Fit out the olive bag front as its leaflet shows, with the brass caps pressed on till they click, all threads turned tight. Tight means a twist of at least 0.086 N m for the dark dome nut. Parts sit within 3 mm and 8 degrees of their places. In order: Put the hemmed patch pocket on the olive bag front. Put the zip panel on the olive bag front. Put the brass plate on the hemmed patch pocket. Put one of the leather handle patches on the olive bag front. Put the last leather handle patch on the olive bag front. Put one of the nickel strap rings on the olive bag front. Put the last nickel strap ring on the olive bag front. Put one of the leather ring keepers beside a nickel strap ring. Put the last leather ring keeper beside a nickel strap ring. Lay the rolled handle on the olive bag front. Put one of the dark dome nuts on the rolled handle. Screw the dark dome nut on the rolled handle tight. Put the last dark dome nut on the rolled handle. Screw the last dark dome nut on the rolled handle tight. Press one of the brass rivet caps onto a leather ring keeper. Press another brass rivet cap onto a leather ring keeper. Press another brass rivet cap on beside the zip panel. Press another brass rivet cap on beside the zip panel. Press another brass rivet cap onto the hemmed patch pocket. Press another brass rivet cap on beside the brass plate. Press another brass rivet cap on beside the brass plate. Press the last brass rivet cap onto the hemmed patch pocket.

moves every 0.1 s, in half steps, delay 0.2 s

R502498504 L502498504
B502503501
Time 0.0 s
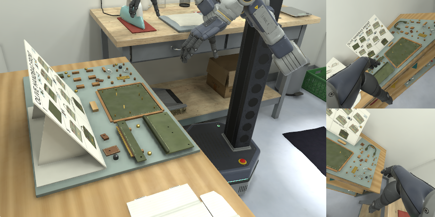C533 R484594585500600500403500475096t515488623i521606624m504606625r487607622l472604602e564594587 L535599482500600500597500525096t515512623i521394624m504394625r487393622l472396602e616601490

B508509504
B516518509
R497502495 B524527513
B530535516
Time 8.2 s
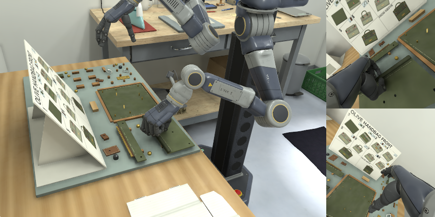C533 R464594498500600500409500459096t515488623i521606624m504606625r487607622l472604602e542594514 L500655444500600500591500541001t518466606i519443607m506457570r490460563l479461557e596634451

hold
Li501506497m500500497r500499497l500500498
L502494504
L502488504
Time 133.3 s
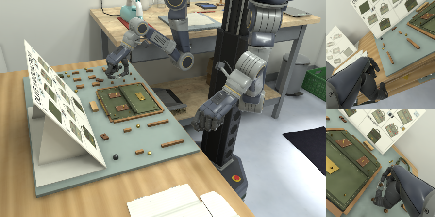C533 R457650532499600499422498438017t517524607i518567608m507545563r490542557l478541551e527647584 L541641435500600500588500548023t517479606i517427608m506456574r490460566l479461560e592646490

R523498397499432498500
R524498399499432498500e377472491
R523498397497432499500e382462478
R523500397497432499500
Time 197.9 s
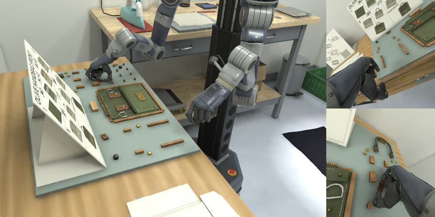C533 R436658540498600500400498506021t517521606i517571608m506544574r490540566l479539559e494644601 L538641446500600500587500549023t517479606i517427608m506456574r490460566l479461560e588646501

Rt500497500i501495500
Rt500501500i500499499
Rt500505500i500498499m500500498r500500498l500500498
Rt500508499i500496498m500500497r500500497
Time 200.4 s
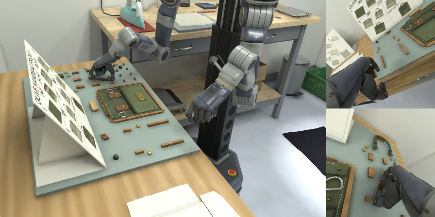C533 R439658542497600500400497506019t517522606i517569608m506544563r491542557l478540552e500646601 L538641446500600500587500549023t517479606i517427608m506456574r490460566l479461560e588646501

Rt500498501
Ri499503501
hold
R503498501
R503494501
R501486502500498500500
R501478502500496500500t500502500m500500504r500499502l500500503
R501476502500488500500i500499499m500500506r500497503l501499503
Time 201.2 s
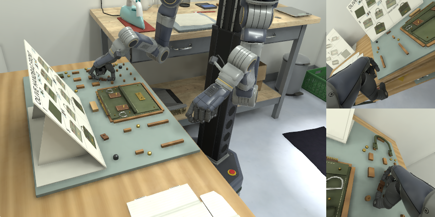C533 R439658542498600500400498506023t517520607i516573609m506544563r491542557l478540552e499645601 L538641446500600500587500549023t517479606i517427608m506456574r490460566l479461560e588646501

R499480503500474500500m500499507r499499506
R500488504499456498500m500500506r499500504l501499505
R500494504499442498500m500500505r500500503e531504514
R499496503500434500500r500500502
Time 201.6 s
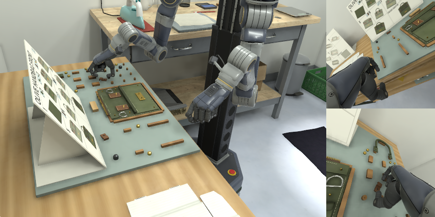C533 R439654542498600500400498495021t517522607i517572608m506543569r491539560l479539554e497645602 L538641446500600500587500549023t517479606i517427608m506456574r490460566l479461560e588646501

R499498503500432500500r500500502
R497498503500432500500r500500502l500500501
R497498503500432500500r500500502
R499498503499430498500e453478546
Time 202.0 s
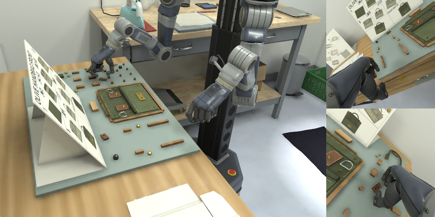C533 R438653542499600500414499449021t517522607i517572608m506543574r490540564l479539558e503646605 L538641446500600500587500549023t517479606i517427608m506456574r490460566l479461560e588646501

R499498503499430498500
R499498503500434500500
R499498503500436500500
R499498503501446497500
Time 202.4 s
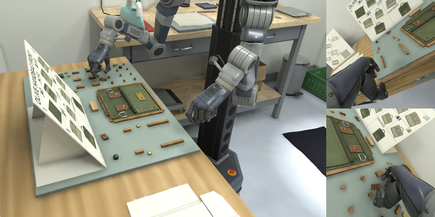C533 R438653543500600500452500412021t517522607i517572608m506543574r490540566l479539559e494641614 L538641446500600500587500549023t517479606i517427608m506456574r490460566l479461560e588646501

R500498500499462498500
R503498501500480500500
R503498501500492500500
hold
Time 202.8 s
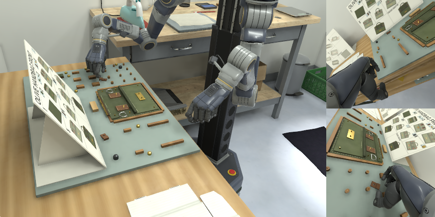C533 R437652543500600500487500401021t517522607i517572608m506543574r490540566l479539559e483636619 L538641446500600500587500549023t517479606i517427608m506456574r490460566l479461560e588646501

hold
hold
hold
R504504500t500501499i500498499
R509508500498500501500t500506498i501494498m500500499r500501499l500501499
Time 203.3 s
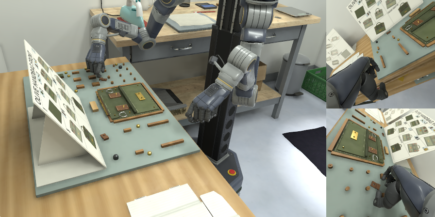C533 R437652543500600500493500400021t517522607i517572608m506543574r490540566l479539559e482635619 L538641446500600500587500549023t517479606i517427608m506456574r490460566l479461560e588646501

R513514499496498502500t500502499i500498499m500500501r500501500l500500501
R513518499494498501500t500507498i501494498m500500498r500501499l500500499
R511518499t500500501i500500501m500500501r500500501l500500501
R506516499498500501500t500502500i500496500m500500499r499500500l500500499e513504500
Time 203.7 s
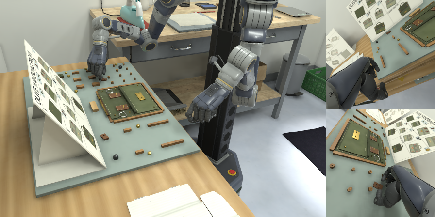C533 R439655543500600498494498400015t517526605i517568606m506543574r490540565l479539559e485637618 L538641446500600500587500549023t517479606i517427608m506456574r490460566l479461560e588646501

R503514501t500498502i499502502m500500501r500500501l500500501
R501510502
Rt500498501
Ri500501500
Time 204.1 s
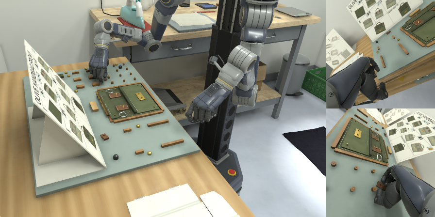C533 R440658542500600496494496400012t517527606i517566607m506543573r490540565l478539559e490639618 L538641446500600500587500549023t517479606i517427608m506456574r490460566l479461560e588646501

R501502502
hold
Rt501503500i501496500
Rt501504500i501495500
hold
Ri500495500
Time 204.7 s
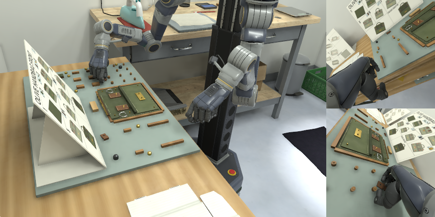C533 R440658542500600497494497400013t517527606i518566608m506543574r490541566l478539560e490639618 L538641446500600500587500549023t517479606i517427608m506456574r490460566l479461560e588646501

Ri500495500
Rt500502500
Rt500503500i501495500
Rt500499500i500499500
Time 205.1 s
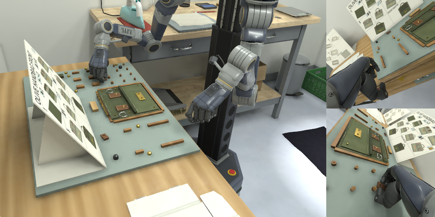C533 R440659543500600497494497400007t518530606i518561608m506543574r490541566l478539560e490639618 L538641446500600500587500549023t517479606i517427608m506456574r490460566l479461560e588646501

Rt500502499i500497498m500500499r500500499l501500499
Rt500503499m500500497r500500497l501500497
Ri501496498
Rt501503499m500500497r500500497
Rt500503499i501494498m500500497r500500497l500501498
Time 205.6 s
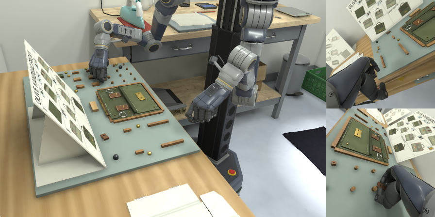C533 R440659543500600496494496400006t517531606i518561608m507543572r490541564l479539558e490639618 L538641446500600500587500549023t517479606i517427608m506456574r490460566l479461560e588646501

Rt500504498i501493497m500500497l500501498
Rm500500497r500500497l500500498
Rt500505498i501492497m500500497l500501498
R502498499t501506497i502492496m500500497r499501497l500501498
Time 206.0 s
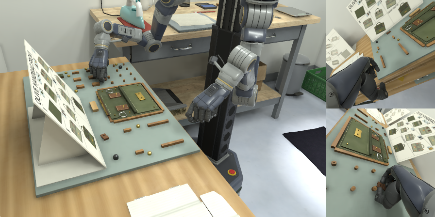C533 R440658543500600496494496400005t518532606i518561608m507543569r491541561l479540556e490639618 L538641446500600500587500549023t517479606i517427608m506456574r490460566l479461560e588646501

R502492499
R502484499i502491496m500501498r500501498l500501498
R505476497500498500500
R513478485500490500500t500506497m500501498r500501498l500501498
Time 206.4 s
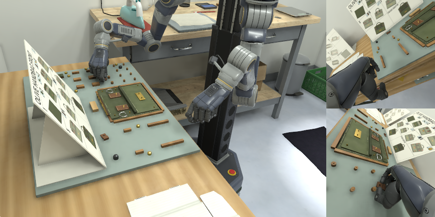C533 R440657542500600496494496400005t518532606i519560608m507544565r490541558l478541553e489638618 L538641446500600500587500549023t517479606i517427608m506456574r490460566l479461560e588646501

R522482468500482500500
R534490445503470501500
R546496428504462500500
R551498424503458501500
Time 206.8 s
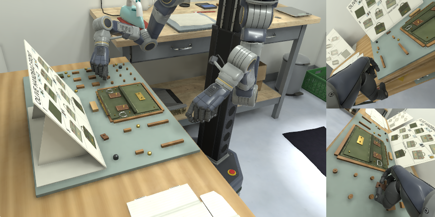C533 R443653537500600497505497400006t518532607i519560609m507545563r490542556l478542551e484636618 L538641446500600500587500549023t517479606i517427608m506456574r490460566l479461560e588646501

R548498427503460501500e440474462
R538498445502470499500e452476467
R526498466500480500500
R513498485
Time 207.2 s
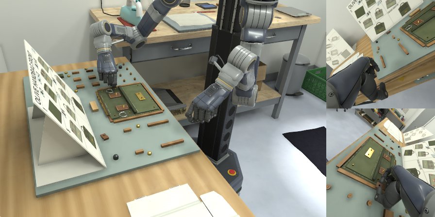C533 R454653521500600501535501406006t518532607i519560609m507545563r490542556l478542551e471631610 L538641446500600500587500549023t517479606i517427608m506456574r490460566l479461560e588646501

hold
hold
hold
R500502500498502496500
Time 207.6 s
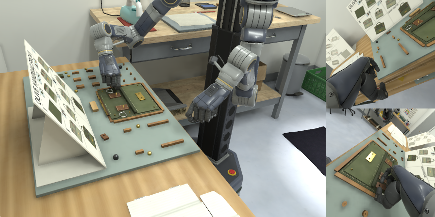C533 R456653518500600500540500409006t518532607i519560609m507545563r490542556l478542551e467629607 L538641446500600500587500549023t517479606i517427608m506456574r490460566l479461560e588646501

R499504498498504492500
R499506498498506492500
R499508498499506494500
R500508500
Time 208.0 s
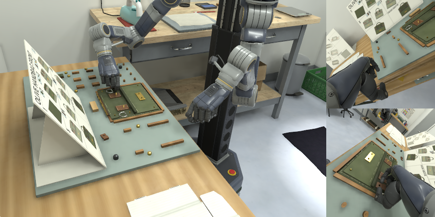C533 R456654517504600500538498408006t518532607i519560609m507545563r490542556l478542551e468630607 L538641446500600500587500549023t517479606i517427608m506456574r490460566l479461560e588646501

R500510500
R500508500
R501504502
hold
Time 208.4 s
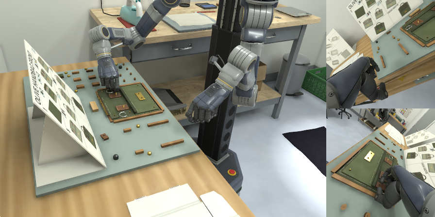C533 R456656517506600499536497407006t519532607i519560608m507545563r490542556l478542551e469631606 L538641446500600500587500549023t517479606i517427608m506456574r490460566l479461560e588646501

hold
R500500500
hold
Rt499505497i500494496r500501500
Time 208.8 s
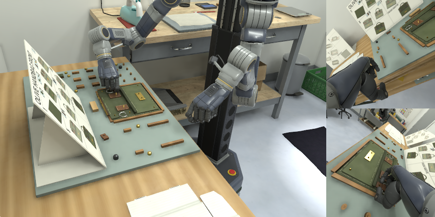C533 R456656517506600499536497407006t519532607i519560608m507545563r490542556l478542551e469631607 L538641446500600500587500549023t517479606i517427608m506456574r490460566l479461560e588646501

Rt500502499i500498499
Rt500499500i500501500r500499500
Rt500497500i501502500r500499500
Rt500496500i500504500
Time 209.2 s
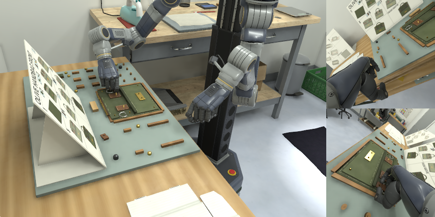C533 R456656517506600499536497407006t519532607i518560608m507545563r490543556l478542551e469631607 L538641446500600500587500549023t517479606i517427608m506456574r490460566l479461560e588646501

Rt499498500i499505500m500499503r500499502l500499502
Rm500499505r500500503l500498504
Ri499504500r500500503
Rr500500502l501500502
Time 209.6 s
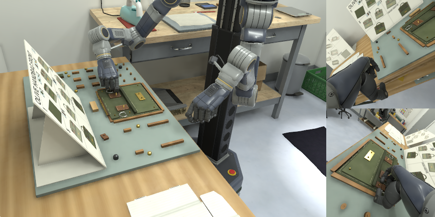C533 R455656517506600499536497407010t519528607i519563608m507544564r490541557l478541552e469631607 L538641446500600500587500549023t517479606i517427608m506456574r490460566l479461560e588646501

Ri499504501
hold
Ri499504501r500500501
Ri499504501
L498500501500502500500t500502500i500498499
R502496499i499505502 L485502500497508499500
R502490499 L464504499497518499500
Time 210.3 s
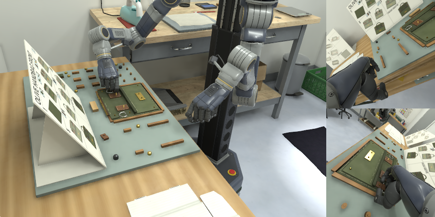C533 R455656517506600499537497407010t518529607i518564607m507544568r490541560l479541555e469631607 L538641446500600500587500549023t517479606i517427608m506456574r490460566l479461560e588646501

R502482499i500504501 L436508495495534498500
R502476504500504500500 L411510493492548497500
R495472518500516500500i501498499m500500502r500499502l500499501 L398512494490556498500
R490474536501528502500i500497499m500500504r500500502l500500502 L392512495489558501500
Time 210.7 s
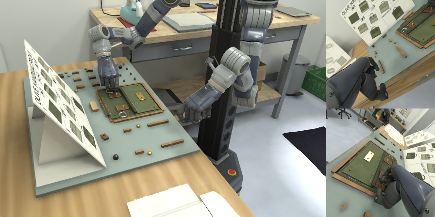C533 R455655517506600499536497407012t518529607i517568609m507544568r490541561l479541555e468630606 L532642446501600498592500539025t517481606i517425607m506456574r490460566l479461560e586644497

R485476553501542502500i500497499m500500505l500500502 L390512496490558502500
R480478567502556504500r500500502l500500502 L390512496490558502500
R478478572503562503500i500499500m500500502e562524533 L391512493489560505500
R479478574503562503500m500500501r500500502l500500501e557520524 L391512493490560507500
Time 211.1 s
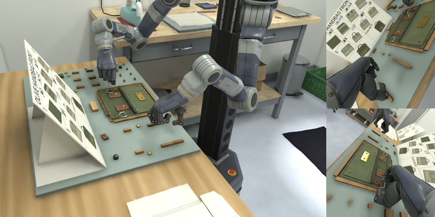C533 R453649524505600498516498401011t518529607i518566608m507544572r490541562l478541556e474633611 L505645443500599490600499492025t517481606i517425607m506456574r490460566l479461560e579638482

R479480569503558503500r500500502l500500501 L391512493490558507500
R481482564503554503500 L393512492491558509500
R486488546503540503500 L405510491493552508500
R492492530503524501500l501499501 L420510493493544508500
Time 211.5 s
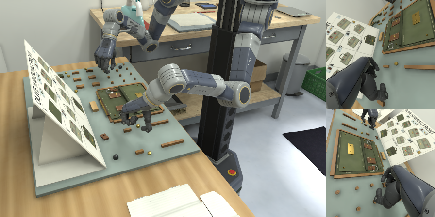C533 R447644540502600498470499405011t518529607i518565608m507544574r490541565l478540558e488638617 L480648441492598485586499449025t517481606i517425607m506456574r490460566l479461560e565626470

R498496519502514499500 L433508494494536507500
R500498509502506499500 L449504495496528506500
R501498502 L467500500498520505500
L487500501
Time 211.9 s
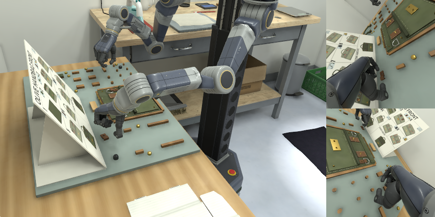C533 R445642547501600499449500414011t518529607i518565608m507544574r490541565l479539559e494641616 L461651439482597485564499423025t517481606i517425607m506456574r490460566l479461560e548609465

L500498500
hold
hold
hold
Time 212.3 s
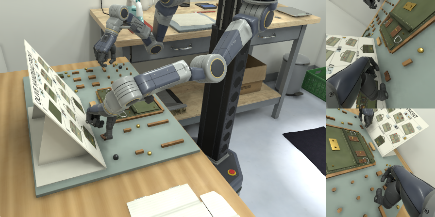C533 R445642547501600500449500414011t518529607i518565608m507544574r490541566l479539559e493640616 L456651439479597486556500417025t517481606i517425607m506456574r490460566l479461560e541602466

L504504505
L508510507501502502500
L510516508502502504500
L509520509503502503500
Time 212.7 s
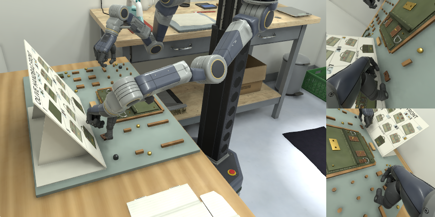C533 R445642547501600500449500414011t518529607i518565608m507544574r490541566l479539559e493640616 L457652440479597486556500417025t517481606i517425607m506456574r490460566l479461560e542603466

L507518506
L503516503
L503512501
L503508501
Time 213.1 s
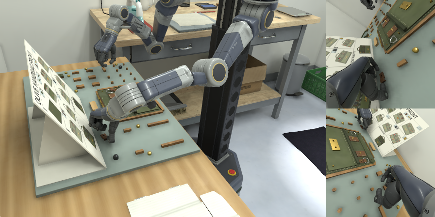C533 R445642547501600500449500414011t518529607i518565608m507544574r490541566l479539559e493640616 L458656441477597488555502417025t517481606i517425607m506456574r490460566l479461560e543606466

hold
hold
Lt500496500i500504500
hold
Li500504500
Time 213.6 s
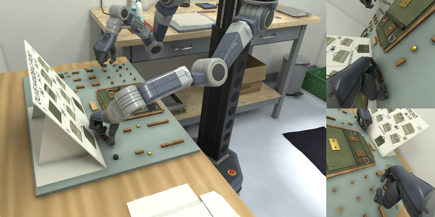C533 R445642547501600500449500414011t518529607i518565608m507544574r490541566l479539559e493640616 L458658441477597488555502417025t517481606i517425607m506456574r490460566l479461560e543606467

Lt500498500i500504500
Li500504500
Lt500498500i500504500
Lt501497500i501504500
